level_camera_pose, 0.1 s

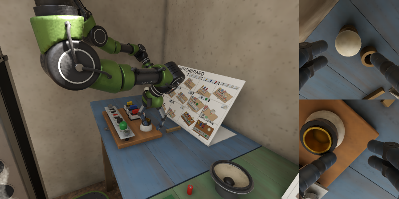R 18 342 584, 0 100 0, 95 0 -32, 40, tips 0 -25 144, 12 32 147, -12 32 146. L -8 300 1093, 0 100 0, 92 0 -40, 55, tips 0 37 146, 12 -35 146, -12 -36 147. Base. Camera 1226, 1 36 93, 100 -3 0
R505586396500600500595500468040t500500500i500500500m500500500 L498575523500600500592500460055t500500500i500500500m500500500 B500500500

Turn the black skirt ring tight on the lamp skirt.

R500586403500600500595500468052t500488502 Lm500501500
